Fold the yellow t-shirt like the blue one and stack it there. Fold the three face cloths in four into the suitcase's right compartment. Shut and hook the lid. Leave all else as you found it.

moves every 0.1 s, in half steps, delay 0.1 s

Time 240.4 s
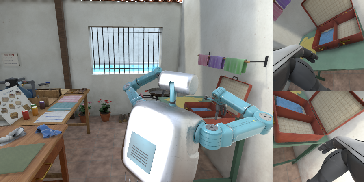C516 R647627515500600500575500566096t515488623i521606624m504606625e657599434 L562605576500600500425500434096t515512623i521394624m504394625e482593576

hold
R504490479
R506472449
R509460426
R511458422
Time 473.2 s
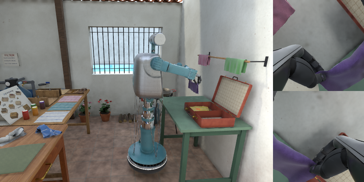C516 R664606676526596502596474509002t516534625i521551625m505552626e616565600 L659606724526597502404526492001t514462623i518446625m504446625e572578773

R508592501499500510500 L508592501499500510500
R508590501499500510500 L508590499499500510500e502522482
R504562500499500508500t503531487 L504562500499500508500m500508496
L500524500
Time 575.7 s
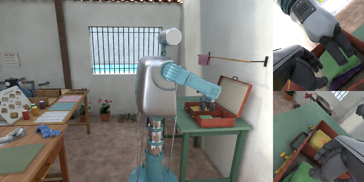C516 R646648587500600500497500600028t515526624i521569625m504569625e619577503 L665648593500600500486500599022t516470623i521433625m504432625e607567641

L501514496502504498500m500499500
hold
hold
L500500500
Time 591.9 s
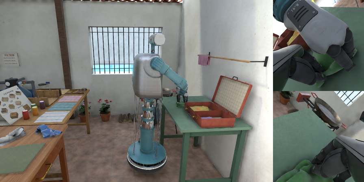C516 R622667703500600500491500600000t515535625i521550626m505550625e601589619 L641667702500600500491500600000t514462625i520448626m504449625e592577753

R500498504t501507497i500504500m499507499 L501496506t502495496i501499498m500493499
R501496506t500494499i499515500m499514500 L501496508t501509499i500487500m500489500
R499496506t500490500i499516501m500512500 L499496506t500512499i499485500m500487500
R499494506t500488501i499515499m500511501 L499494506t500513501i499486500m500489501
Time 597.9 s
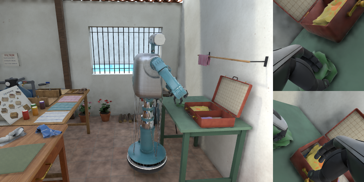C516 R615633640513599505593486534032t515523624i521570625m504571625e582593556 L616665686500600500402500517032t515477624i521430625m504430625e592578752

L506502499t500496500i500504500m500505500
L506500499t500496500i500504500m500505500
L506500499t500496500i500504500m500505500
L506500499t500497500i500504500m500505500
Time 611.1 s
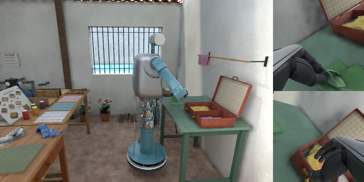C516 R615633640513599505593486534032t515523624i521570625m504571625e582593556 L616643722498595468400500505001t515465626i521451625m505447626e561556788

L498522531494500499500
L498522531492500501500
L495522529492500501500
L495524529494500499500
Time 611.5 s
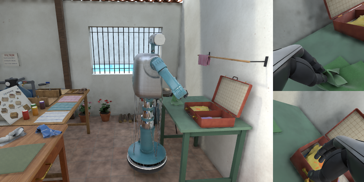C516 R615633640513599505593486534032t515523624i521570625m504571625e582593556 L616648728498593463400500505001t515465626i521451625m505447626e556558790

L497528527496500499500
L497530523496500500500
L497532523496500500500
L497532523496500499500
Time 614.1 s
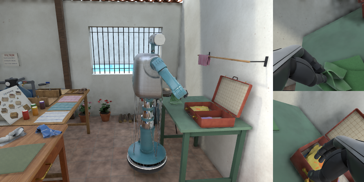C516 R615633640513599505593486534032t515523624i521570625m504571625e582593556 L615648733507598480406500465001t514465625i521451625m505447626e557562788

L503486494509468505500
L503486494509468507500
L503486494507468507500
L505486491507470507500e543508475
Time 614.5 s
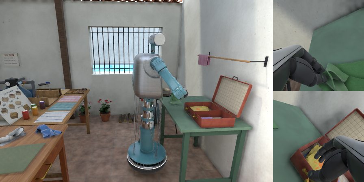C516 R615633640513599505593486534032t515523624i521570625m504571625e582593556 L616644732506599488417498444001t513465625i521451625m505447626e564565785

L505488491509470507500e547508472
L505488493509468507500
L503486494507468505500
L503486494507468505500
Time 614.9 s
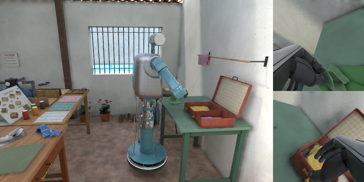C516 R615633640513599505593486534032t515523624i521570625m504571625e582593556 L617642731504600494432498427001t513465625i521451625m505447626e572567779

L503486494509470507500
L503488492509470507500
L503492496504468503500
L502498500502468502500
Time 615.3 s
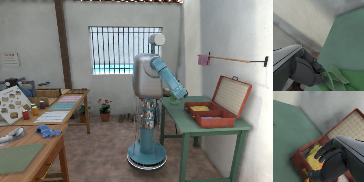C516 R615633640513599505593486534032t515523624i521570625m504571625e582593556 L617639729500600500450500413001t512465625i521451625m505446626e579570773

L500500502500468500500e514506484
L500500502500470500500
L500500502500470500500
L500500502500468500500
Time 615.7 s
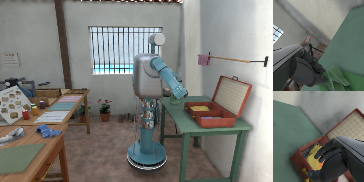C516 R615633640513599505593486534032t515523624i521570625m504571625e582593556 L617639730500600500472500404001t512465625i521451625m505446626e582572769

L500500502500468500500
L502500502500468500500
L500500502500468500500
L500500502500470500500e511500489
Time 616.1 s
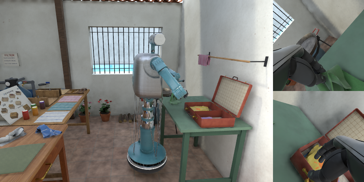C516 R615633640513599505593486534032t515523624i521570625m504571625e582593556 L617639730500600500495500400001t511465625i521452625m505446626e583575766

L500500502500470500500e515492490
L502500502500470500500e515490490
L500500500500480500500
hold
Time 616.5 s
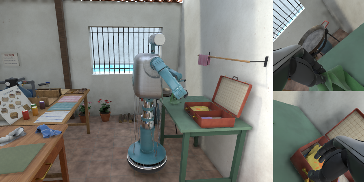C516 R615633640513599505593486534032t515523624i521570625m504571625e582593556 L618639731500600500517500401001t511465625i521452625m505446626e585574764

hold
hold
hold
L510504515500502502500
L520506530500504502500
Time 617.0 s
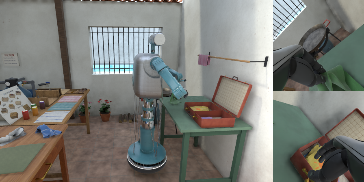C516 R615633640513599505593486534032t515523624i521570625m504571625e582593556 L618639731500600500518500402001t511465625i521452625m505446626e586574764

L525508537500506500500
L524508535500506500500
L524508535500506500500
L522508532500506500500
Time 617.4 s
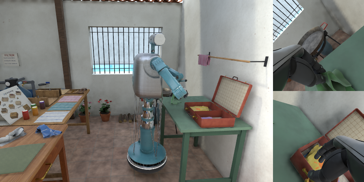C516 R615633640513599505593486534032t515523624i521570625m504571625e582593556 L623641738499600500514500401001t511465625i521452625m505446626e585572766

L509514527
L498522520
L490528515
L490528513
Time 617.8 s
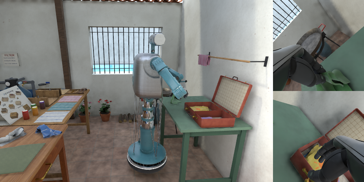C516 R615633640513599505593486534032t515523624i521570625m504571625e582593556 L624644743499600500512500401001t511465625i521452625m505446626e583572768

L490528515
L488526516e493502505
L479526511
L470526506
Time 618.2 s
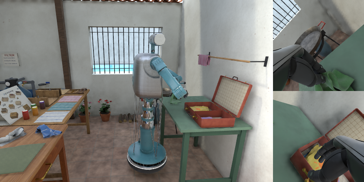C516 R615633640513599505593486534032t515523624i521570625m504571625e582593556 L622650746499600500512500401001t511465625i521452625m505446626e581574769

L464528504
L464528504
L464528504
L464528504
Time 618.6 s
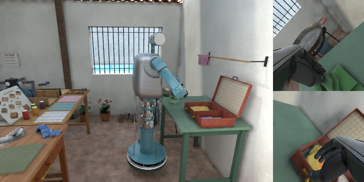C516 R615633640513599505593486534032t515523624i521570625m504571625e582593556 L615656747499600500512500401001t511465625i521452625m505446626e577576771

L464524502
L466522500
L468522500
L466522500
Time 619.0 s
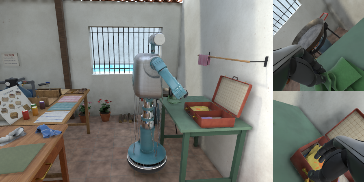C516 R615633640513599505593486534032t515523624i521570625m504571625e582593556 L607661748499600500512500401001t511465625i521452625m505446626e574578772

L466522500e491504505
L470520502
L482512500
L492504501500500500500
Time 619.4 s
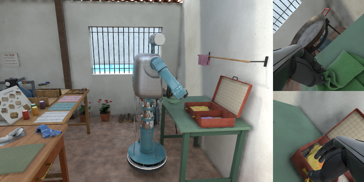C516 R615633640513599505593486534032t515523624i521570625m504571625e582593556 L601665748500600500512500401001t511465625i521452625m505446626e571580773

hold
L500500500
Li498517491
L500500502t506478491i499507496m500505496
L499498504t505498497i500491500m500492498
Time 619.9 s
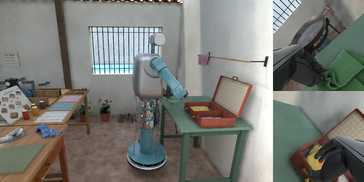C516 R615633640513599505593486534032t515523624i521570625m504571625e582593556 L600666748500600500512500401001t511465625i521452625m505446626e571580774

L499496506t504512499i500480500m500489499
L501494506t504515500i499480500m500485500
L501494506t502514501i500484500
L501496506t501506501i500494500
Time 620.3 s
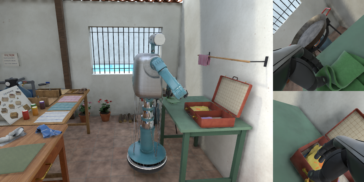C516 R615633640513599505593486534032t515523624i521570625m504571625e582593556 L600665749500600500512500401023t515472624i521434625m504434625e570579774

L499496506i500499500m500499500
L499496506i500501500
L499494504t500499500
L500496504
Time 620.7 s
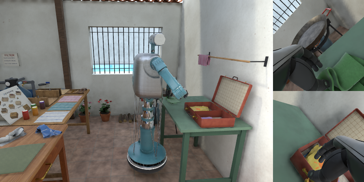C516 R615633640513599505593486534032t515523624i521570625m504571625e582593556 L600664751500600500512500401035t515479625i521428625m504429625e569578775

L500498504
hold
hold
hold
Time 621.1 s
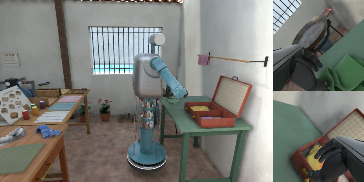C516 R615633640513599505593486534032t515523624i521570625m504571625e582593556 L600663751500600500512500401034t515478625i521428625m504429625e569578776

L500478502
L499456504
L499446506
L500450504500502500500
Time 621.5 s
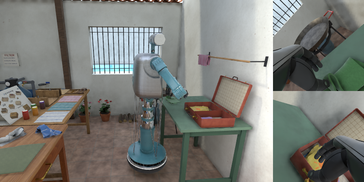C516 R615633640513599505593486534032t515523624i521570625m504571625e582593556 L600657752500600500512500401034t515478625i521428625m504429625e568576778

L504464501500514500500
L508476497500528500500
L507484495500536500500e497482508
L507486493500538500500e497482508
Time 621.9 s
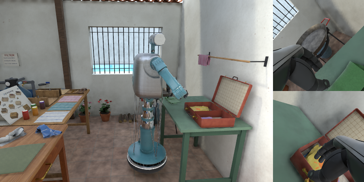C516 R615633640513599505593486534032t515523624i521570625m504571625e582593556 L601650752500600500498500400034t515478625i521428625m504429625e566572781

L509486493500538500500
L509486493500536500500
L509486493500536500500
L509486495500536500500
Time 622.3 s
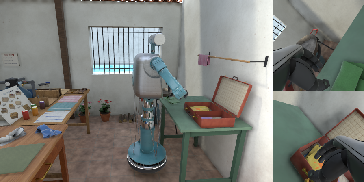C516 R615633640513599505593486534032t515523624i521570625m504571625e582593556 L603647750500600500471500404034t515478625i521428625m504429625e565568783

L509484495500538500500
L509484495500536500500
L509486493500536500500
L509486493500536500500
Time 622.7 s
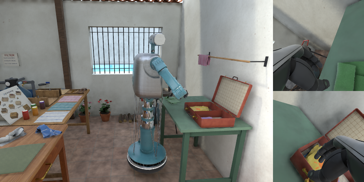C516 R615633640513599505593486534032t515523624i521570625m504571625e582593556 L605644749500600501446500416034t515478625i521428625m504429625e562565786

L507490495498536500500e481478512
L508494497498536500500
L510496499500536498500
L510498499500536500500
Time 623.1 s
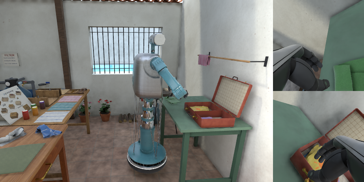C516 R615633640513599505593486534032t515523624i521570625m504571625e582593556 L607642748500600500426500433034t515478625i521428625m504429625e558561788

L508498499500534500500
L510498499500534500500
L510496499498536500500
L510496499500536500500
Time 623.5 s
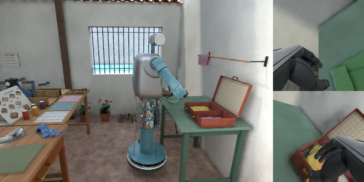C516 R615633640513599505593486534032t515523624i521570625m504571625e582593556 L609642748500600500411500454034t515478625i521428625m504429625e553558790

L508496499500534498500
L508498497500534500500
L508498499500536500500
L510498499498536500500
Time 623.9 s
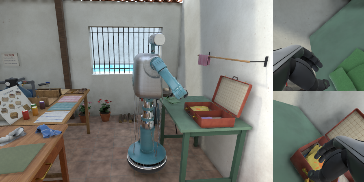C516 R615633640513599505593486534032t515523624i521570625m504571625e582593556 L610641747500600501402500479034t515478625i521428625m504429625e548556792

L510496499498534500500
L510496497500534500500
L508498499500536500500
L508498499500534500500
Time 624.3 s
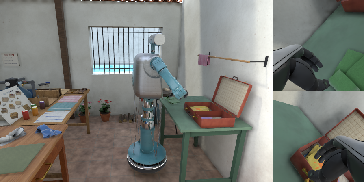C516 R615633640513599505593486534032t515523624i521570625m504571625e582593556 L613640747500600500400500505034t515478625i521428625m504429625e545554793

L506498499500520500500
hold
hold
hold
Re518484500
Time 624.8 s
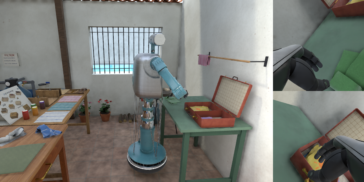C516 R615633640513599505593486534032t515523624i521570625m504571625e582593556 L613640747500600500401500517034t515478625i521428625m504429625e545553793

Re534468500
Re540462501
Re539462503 Le504494500
Re539460505
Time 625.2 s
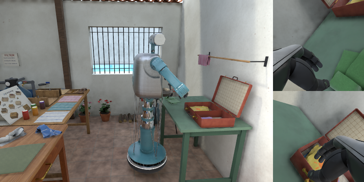C516 R615633640513599505593486534032t515523624i521570625m504571625e587588556 L613640747500600500401500517034t515478625i521428625m504429625e545553793

R500500504498498500500t500497500i500503500m500503500e537462508 L502500500500502500500t500502500i500498500m500498500
R500504520498486502500e530474514 L503504496500506500500
R498508536497472504500e524484517 L509508493500512500500
R499510544497466504500e523490521 L511510491498514500500
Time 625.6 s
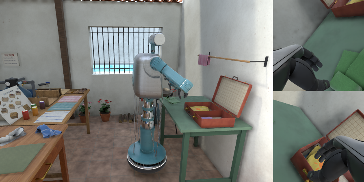C516 R615633642513599505592486538036t515521624i521572625m504573625e595581557 L614640746500600500402500519037t515479625i521427625m504427625e546552793

R500510546497466504500e523490523 L511508493500514500500
R500510546497466504500e523488525 L511506493500514500500
R499510544496466502500 L513506492500514498500
R499510544497466504500 L511508491500512500500
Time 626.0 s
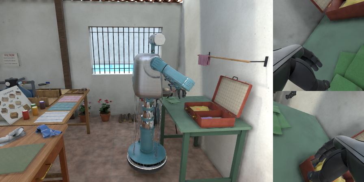C516 R615635652508600504580491560038t515520624i521573625m504574625e600579562 L616642744500600500404500529038t515480625i521427625m504427625e549552792

R499508544497466504500 L511510491500512500500
R500508546497468504500 L511508491500514500500
R500510546497468504500 L511508491500514500500
R500510546497466504500 L511508491500514500500
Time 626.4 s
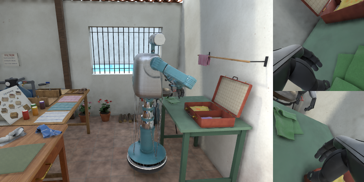C516 R615637661505600503563495577038t515520624i521573625m504574625e605576569 L619644742500600500408500538038t515480625i521427625m504427625e553553791

R499510544497466504500e528474545 L511510491498514500500
R499510544497466504500e528470549 L511510493500514500500
R499510544497466504500 L511508491500514500500
R497516545498466502500 L508512487500514500500
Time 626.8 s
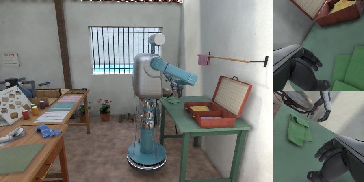C516 R615640671501600500542499591038t515520624i521573625m504574625e611571578 L621646740500600500412500548038t515480625i521427625m504427625e558552790

R495522545500466500500 L508514483500516500500e521508491
R495524545500468500500 L506516481500516500500e525508489
R495524543500468500500 L506516483500516500500e529500488
R497524543500466500500 L506516483500516500500
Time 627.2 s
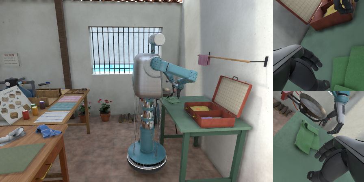C516 R614644680500600499518501598038t515520624i521573625m504574625e615567590 L622649737500600500418500557038t515480625i521426625m504427625e563553788

R497526543500466500500e504482568 L508518483500516500500
R497524545500466500500e498492569 L508518481500518500500
R497526545500468500500e491510562 L506516481500518500500
R497524545500468500500e482532551 L506516483500516500500
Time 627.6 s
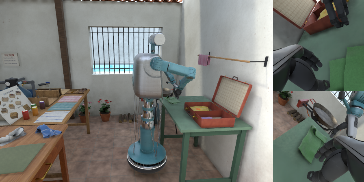C516 R614649689500600499493501600038t515520624i521573625m504574625e616564604 L624653733500600500426500567038t515480625i521426625m504427625e571552784

R495524545500466500500e473550546 L506516483500516500500
R495524545502464500500e468554548 L508516481500516500500
R495526543502464500500 L508516483500516500500
R497526545500466500500 L508516483500516500500
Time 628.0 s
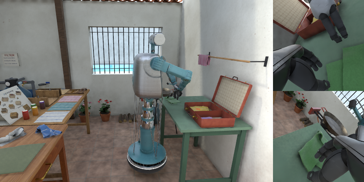C516 R613655699500600499469501595038t515520624i521573625m504574625e611573615 L625656729500600500434500575038t515480625i521426625m504427625e579551778

R497528541500470500500 L506520483500516500500e527508476
R497534529500482498500 L502530486500510500500
R500542516 L499542488
R503544510500498498500 L499546490
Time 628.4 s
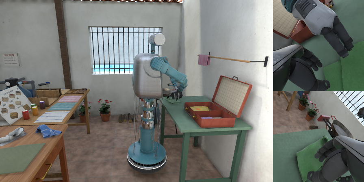C516 R613661707499600500451500587038t515520624i521573625m504574625e602581630 L626661726500600500443500582038t515480625i521426625m504427625e584553773

R503540508 L499542492
R500526504 L499526494
hold
hold
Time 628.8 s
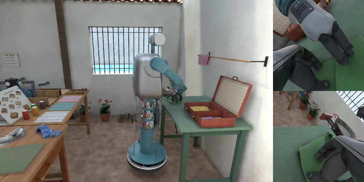C516 R613668709500600500450500587038t515520624i521573625m504574625e593585639 L626669724500600500443500582038t515480625i521426625m504427625e585561771

hold
hold
hold
hold
R500502500 L500502500
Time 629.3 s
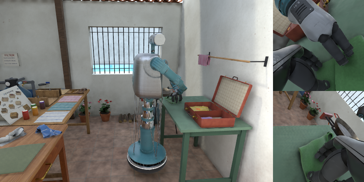C516 R613669709500600499450501587038t515520624i521573625m504574625e593585639 L626669724500600500443500582038t515480625i521426625m504427625e584561771

R500504500 L500504500
R500506500 L500504500
hold
R500504498 L498504500
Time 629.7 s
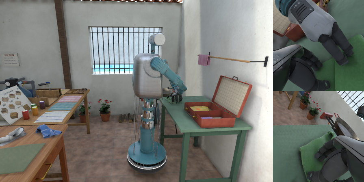C516 R613669709500600500450500587038t515520624i521573625m504574625e592585641 L626669724500600500443500582038t515480625i521426625m504427625e584562771

Rm500500501 L500506500
hold
L500504500
hold
hold
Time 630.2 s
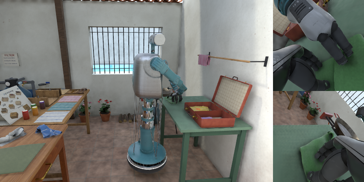C516 R613669709500600500450500587038t515520624i521573625m504573625e592585641 L626670724500600500443500582038t515480625i521427625m504427625e584563771

Rt500501500m500499500 Lt500498499
R498502500t500505500i500495500m500494500 L498502502t500494500i500504500m500505500
R496504500 L499502504t500495500
R496504500t500505500i500495500m500495500 L497504504t500496500i500504500m500505500
Rt500505500i500495500m500495500 L497504504t500496500i500504500m500505500
